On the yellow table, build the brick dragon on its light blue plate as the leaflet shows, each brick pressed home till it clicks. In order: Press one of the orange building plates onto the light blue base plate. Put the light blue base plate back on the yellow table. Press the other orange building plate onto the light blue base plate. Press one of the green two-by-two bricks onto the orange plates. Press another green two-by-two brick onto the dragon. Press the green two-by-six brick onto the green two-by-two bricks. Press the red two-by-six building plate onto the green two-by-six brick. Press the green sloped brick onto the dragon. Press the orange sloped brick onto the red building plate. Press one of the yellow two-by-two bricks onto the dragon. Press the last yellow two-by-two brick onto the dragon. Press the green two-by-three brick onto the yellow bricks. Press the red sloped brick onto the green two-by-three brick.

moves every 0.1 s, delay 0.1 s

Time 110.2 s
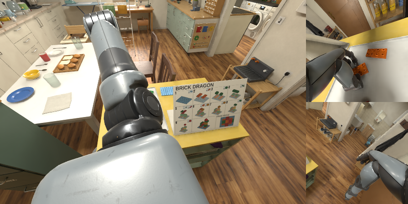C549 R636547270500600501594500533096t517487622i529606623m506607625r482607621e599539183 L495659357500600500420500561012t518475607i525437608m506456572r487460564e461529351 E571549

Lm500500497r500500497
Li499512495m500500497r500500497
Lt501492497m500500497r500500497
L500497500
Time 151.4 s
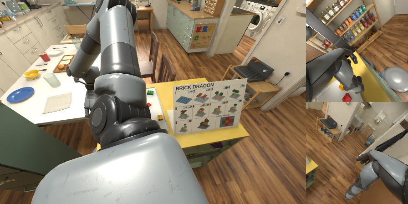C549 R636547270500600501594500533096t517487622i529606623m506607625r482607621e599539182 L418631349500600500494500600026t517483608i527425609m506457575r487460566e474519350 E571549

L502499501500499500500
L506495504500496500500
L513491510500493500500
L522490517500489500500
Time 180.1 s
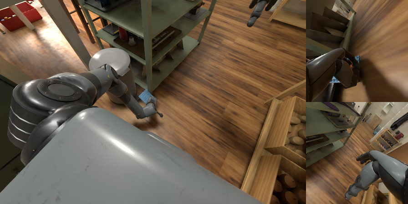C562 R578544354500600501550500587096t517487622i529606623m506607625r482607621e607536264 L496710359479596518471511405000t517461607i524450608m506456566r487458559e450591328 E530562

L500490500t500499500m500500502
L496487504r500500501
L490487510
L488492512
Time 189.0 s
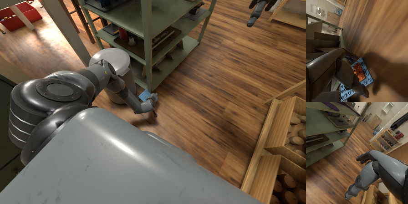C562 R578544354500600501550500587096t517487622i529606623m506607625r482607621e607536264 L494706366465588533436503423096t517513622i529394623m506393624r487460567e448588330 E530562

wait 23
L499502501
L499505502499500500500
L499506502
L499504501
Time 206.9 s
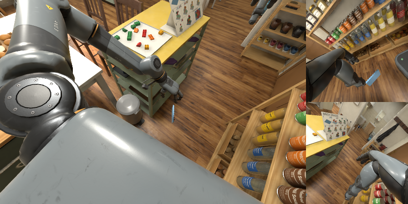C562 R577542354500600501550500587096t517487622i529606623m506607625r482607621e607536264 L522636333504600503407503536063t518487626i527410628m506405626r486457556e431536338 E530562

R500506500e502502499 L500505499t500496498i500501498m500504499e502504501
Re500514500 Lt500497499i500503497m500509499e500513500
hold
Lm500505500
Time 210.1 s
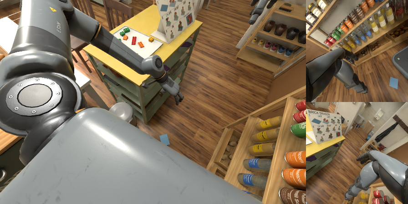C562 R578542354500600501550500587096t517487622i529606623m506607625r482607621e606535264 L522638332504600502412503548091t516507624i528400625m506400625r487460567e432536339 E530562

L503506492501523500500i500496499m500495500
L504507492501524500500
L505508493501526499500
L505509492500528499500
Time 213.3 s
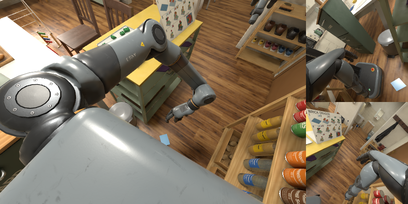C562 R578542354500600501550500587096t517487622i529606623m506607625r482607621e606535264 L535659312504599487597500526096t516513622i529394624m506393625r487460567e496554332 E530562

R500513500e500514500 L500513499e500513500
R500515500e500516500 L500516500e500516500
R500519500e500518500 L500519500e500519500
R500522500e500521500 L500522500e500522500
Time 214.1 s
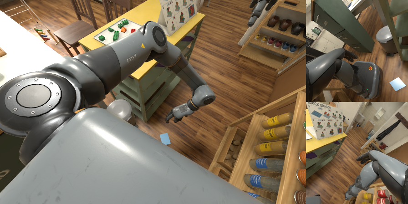C562 R578544354500600501550500587096t517487622i529606623m506607625r482607621e607535264 L535660312504599487597500526096t516513622i529394624m506393625r487460567e496554332 E530562

R500523500e500523500 L500522500e500522500
R499522500e500522501 L499522500e500522500
R499518500e500519501 L500518500e500519500
R500516500e500516500 L500516500e500517500
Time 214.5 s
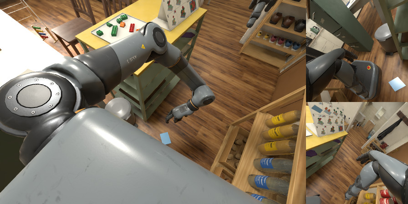C562 R578544354500600501550500587096t517487622i529606623m506607625r482607621e607535264 L535661312504599487597500526096t516513622i529394624m506393625r487460567e496555332 E530562

R500516499e500516500 L500516500e500516500
R500517499e500517500 L500517499e500517500
R500518500e500518500 L500518499e500518500
R500517500e499517500 L500517500e500517501
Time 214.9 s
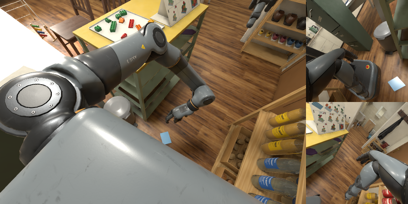C562 R578544354500600501550500587096t517487622i529606623m506607625r482607621e607535264 L535661312504599487597500526096t516513622i529394624m506393625r487460567e496555332 E530562

R500519500e499519500 L500519500e500519501
R500522500e500522500 L500522500e500522500
R500521500e500522501 L500522500e500522500
R500520500e500521501 L500520500e500520500
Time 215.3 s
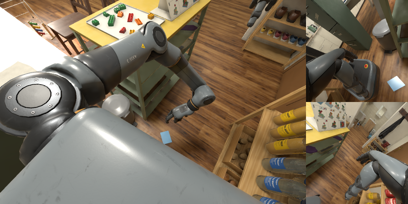C562 R578544354500600501550500587096t517487622i529606623m506607625r482607621e607535264 L535660312504599487597500526096t516513622i529394624m506393625r487460567e496555332 E530562

R500520500e500520500 L499519500e500519500
R499519500e500519500 L500519500e500519500
R499520500e500519500 L500520500e500520500
R500520500e500519500 L500520500e500520500
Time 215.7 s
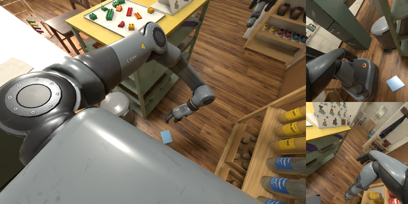C562 R578544354500600501550500587096t517487622i529606623m506607625r482607621e607535264 L535661312504599487597500526096t516513622i529394624m506393625r487460567e496555332 E530562

R500519500e500520500 L500520500e500520500
R500519499e500520500 L500519500e500520500
R500519499e500520500 L500519500e500519500
R500519500e500520500 L500519500e500519500
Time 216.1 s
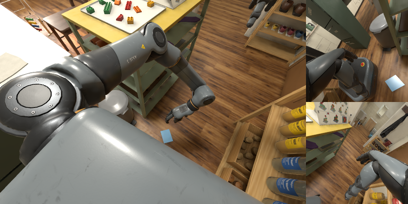C562 R578544354500600501550500587096t517487622i529606623m506607625r482607621e607535264 L535661312504599487597500526096t516513622i529394624m506393625r487460567e496555332 E530562

R500519500e500519500 L500519500e500519500
R500519500e500518500 L500519500e500519500
R500518500e500519500 L500518500e500519500
R500516500e500517500 L500516500e500517501
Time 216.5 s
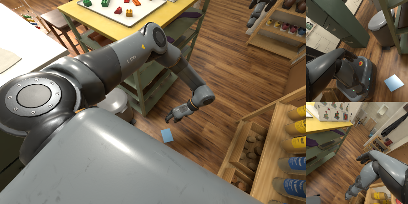C562 R578544354500600501550500587096t517487622i529606623m506607625r482607621e607535264 L535661312504599487597500526096t516513622i529394624m506393625r487460567e496555332 E530562

R500520500e500519500 L499519500e500519500
R500518500e500518500 L500518500e500518500
R500518500e500518500 L500518500e500518500
R500518499e500519500 L500519500e500519500
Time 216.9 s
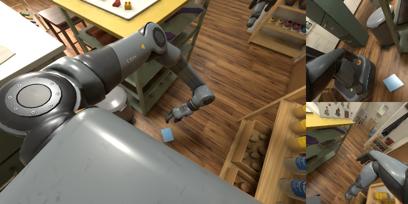C562 R578544354500600501550500587096t517487622i529606623m506607625r482607621e607535264 L535661312504599487597500526096t516513622i529394624m506393625r487460567e496555332 E530562

R500519499e500519500 L500519499e500519500
R500519500e500519500 L500519500e500520500
R500518500e500518500 L500518500e500518500
R499518500e500518500 L500518500e500518500
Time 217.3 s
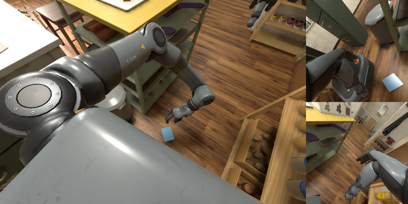C562 R578544354500600501550500587096t517487622i529606623m506607625r482607621e607535264 L535661312504599487597500526096t516513622i529394624m506393625r487460567e496555332 E530562

R499519500e500519500 L500518500e500518500
R500518500e500519500 L500518500e500518500
R500517500e500518500 L500518500e500518500
R500517500e500517500 L500517500e500517500
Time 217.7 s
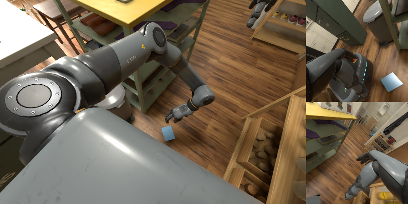C562 R578544354500600501550500587096t517487622i529606623m506607625r482607621e607535264 L535661312504599487597500526096t516513622i529394624m506393625r487460567e496555332 E530562

R500515500e499516500 L500515500e500516501
R500512500e498515501 L500512500e499513502
R500508500e499511501 L500509500e498511502
R500504500e500506501 L500505500e499507501
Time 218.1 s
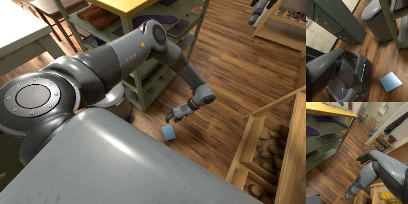C562 R578542354500600501550500587096t517487622i529606623m506607625r482607621e607534264 L535658312504599487597499526096t516513622i529394624m506393625r487460567e496553332 E530562

Le501501499
R499502499
hold
hold
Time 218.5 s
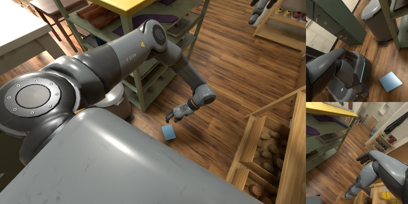C562 R577542354500600501550500587096t517487622i529606623m506607625r482607621e607535264 L535659312504599487597500526096t516513622i529394624m506393625r487460567e496554332 E530562

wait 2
R500502500e500503500 L500503500e499503500
R500507500e500507500 L500507500e499507500
R500512500e500512500 L500511500e500511500
R500515500e500515500 L500515500e500515500
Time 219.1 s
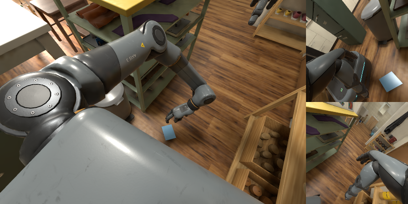C562 R578543354500600501550500587096t517487622i529606623m506607625r482607621e607535264 L535659312504599487597500526096t516513622i529394624m506393625r487460567e496555332 E530562

R500519500e500518500 L500519500e500519500
R500523500e501521499 L500523500e500522500
R500526500e501524499 L500527500e501525499
R500525500e500524500 L500525500e500524499
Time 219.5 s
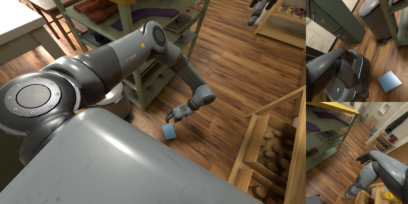C562 R578543354500600501550500587096t517487622i529606623m506607625r482607621e607535264 L535660312504599487597500526096t516513622i529394624m506393625r487460567e496555332 E530562

R500522500e500521500 L499521500e500521500
R500520500e500520500 L500519500e500520500
R500518500e500519500 L500519500e500519500
R500518500e500519500 L500519500e500519500
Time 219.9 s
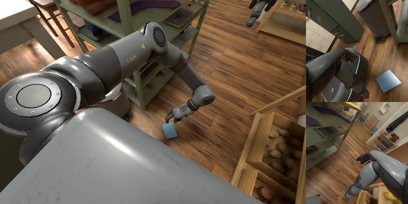C562 R578544354500600501550500587096t517487622i529606623m506607625r482607621e607536264 L535661312504599487597500526096t516513622i529394624m506393625r487460567e496556332 E530562

R500518500e500519500 L500518500e500518500
R500518500e500518500 L500518500e500518500
R500519499e500518500 L500518500e500519500
R500519499e500519500 L500519499e500519500
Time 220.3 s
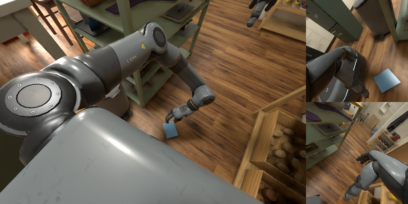C562 R578544354500600501550500587096t517487622i529606623m506607625r482607621e607536264 L535661312504599487597500526096t516513622i529394624m506393625r487460567e496556332 E530562

R500519500e500519500 L500519500e500519500
R500519500e500519500 L500519500e500519500
R499519500e500519500 L500519500e500519500
R500519500e500519500 L500519500e500519500
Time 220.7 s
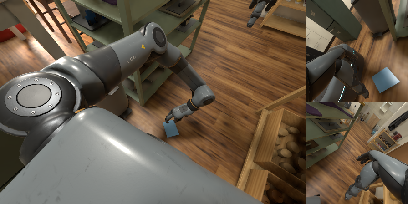C562 R578544354500600501550500587096t517487622i529606623m506607625r482607621e607536264 L535661312504599487597500526096t516513622i529394624m506393625r487460567e496556332 E530562

R500518500e500519500 L500518500e500519500
R500517500e500518500 L500517500e500517501
R500520500e500520500 L500520500e500520500
R500520500e500520500 L500520500e500520500
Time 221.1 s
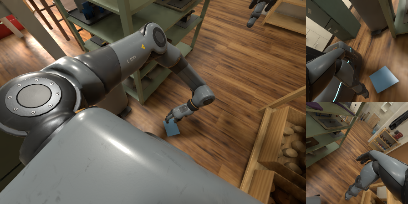C562 R578544354500600501550500587096t517487622i529606623m506607625r482607621e607536264 L535661312504599487597500526096t516513622i529394624m506393625r487460567e496556332 E530562

R500519500e500519500 L500519500e500519500
R499518500e500519500 L500518500e500519500
R500517500e500518500 L500518500e500518500
R500518500e500518500 L500518500e500518500
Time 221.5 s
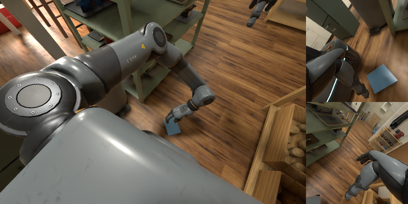C562 R578544354500600501550500587096t517487622i529606623m506607625r482607621e607536264 L535661312504599487597500526096t516513622i529394624m506393625r487460567e496556332 E530562

R500519500e500519500 L500518500e500518500
R500518500e500518500 L500518500e500518500
R500518500e500518500 L500518500e500518500
R500517499e500518500 L500518500e500518500
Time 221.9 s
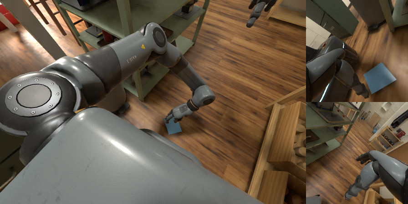C562 R578544354500600501550500587096t517487622i529606623m506607625r482607621e607536264 L535661312504599487597500526096t516513622i529394624m506393625r487460567e496556332 E530562

R500518500e500518500 L500518500e500518501
R500515500e499518501 L500515500e499517502
R500512500e499515501 L500512500e499513502
R500507500e499509501 L500507500e499508501
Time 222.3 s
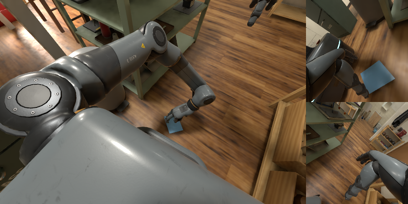C562 R578543354500600501550500587096t517487622i529606623m506607625r482607621e607535264 L535659312504599487597500526096t516513622i529394624m506393625r487460567e496555332 E530562

hold
hold
hold
hold
hold
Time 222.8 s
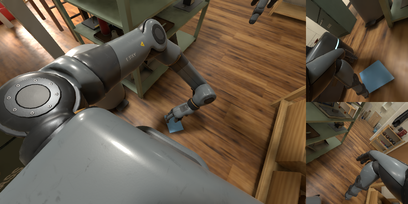C562 R578542354500600501550500587096t517487622i529606623m506607625r482607621e606535264 L535658312504599487597500526096t516513622i529394624m506393625r487460567e496554332 E530562

L500506500
L500513500
L500519499499500501500
L501522499
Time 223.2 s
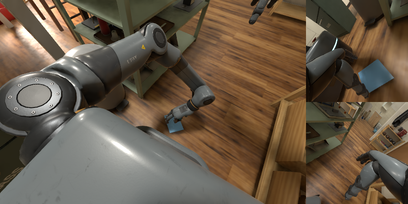C562 R578542354500600501550500587096t517487622i529606623m506607625r482607621e606535264 L535662312504599487597500526096t516513622i529394624m506393625r487460567e496556332 E530562

L501525499
L501526500500500500500
L501525500e500526490
L501523499500500500500e499525490
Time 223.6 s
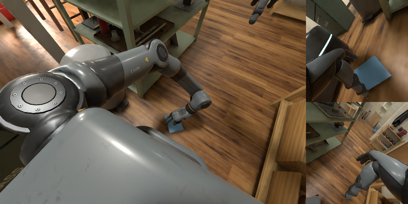C562 R578542354500600501550500587096t517487622i529606623m506607625r482607621e606535264 L535673312502599486597501526096t516513622i529394624m506393625r487460567e498565328 E530562

L501519499
L501515500500500500500
L500508500
hold
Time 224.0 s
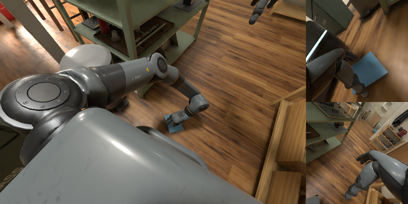C562 R578542354500600501550500587096t517487622i529606623m506607625r482607621e607535264 L535681311502599485597502526096t516513622i529394624m506393625r487460567e498574324 E530562

L500500500
hold
hold
L500503500500500501500
L500507501
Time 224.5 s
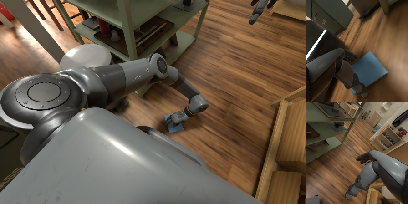C562 R578542354500600501550500587096t517487622i529606623m506607625r482607621e607535264 L535681312502599485597502526096t516513622i529394624m506393625r487460567e498575323 E530562

L500508500
L500507500
L500504500
hold
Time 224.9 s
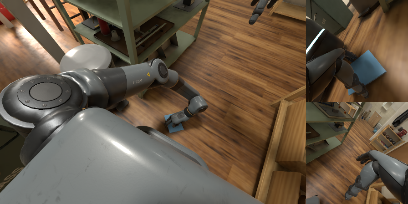C562 R578542354500600501550500587096t517487622i529606623m506607625r482607621e606535264 L535684312501599485597503526096t516513622i529394624m506393625r487460567e499578321 E530562

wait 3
L500501500
L500502500
L500502500
L500502500
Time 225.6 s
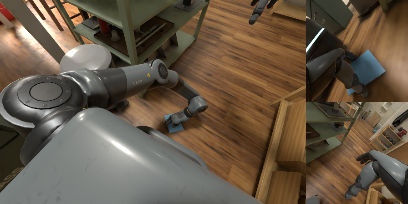C562 R578542354500600501550500587096t517487622i529606623m506607625r482607621e607535264 L535685312501599485597503526096t516513622i529394623m506393625r487460567e499578320 E530562

L500503500
L500503500
L500502500
L500502500
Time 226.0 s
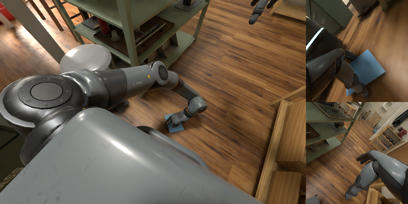C562 R578542354500600501550500587096t517487622i529606623m506607625r482607621e607535264 L535686312501599485597503526096t516513622i529394623m506393625r487460567e499579320 E530562

L500502500
L500502500
hold
Lt501500500
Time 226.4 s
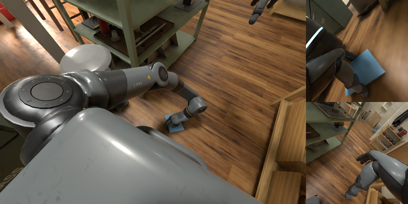C562 R578542354500600501550500587096t517487622i529606623m506607625r482607621e607535264 L535686312501599485597503526096t516513622i529394623m506393625r487460567e499580319 E530562

L500500500
hold
hold
Li500499500
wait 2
Lt501499501
hold
Li500501500
Lt500494502m500506500
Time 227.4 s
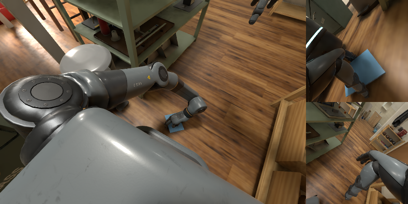C562 R578542354500600501550500587096t517487622i529606623m506607625r482607621e607535264 L535686312501599485597503526096t517513622i529394624m506393625r487460567e499580319 E530562

L500500500t500492502m500512500
Lt500496501
L500500500t500494502i500502501m500498500r500500499
Lt500489503i500504501m500497500r500500497
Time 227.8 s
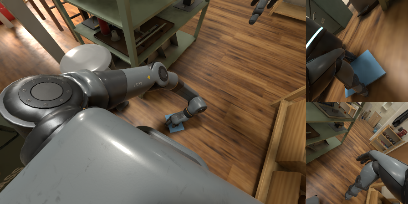C562 R578542354500600501550500587096t517487622i529606623m506607625r482607621e607535264 L535686312501599485597503526096t517512622i529397624m506401625r487460567e499580319 E530562

Lt500488503m500498500
Lt501486503i499507502m500506500r500500497
Li499508502m500508500r500500497
Lt501487503i499509503m500508501r500500497
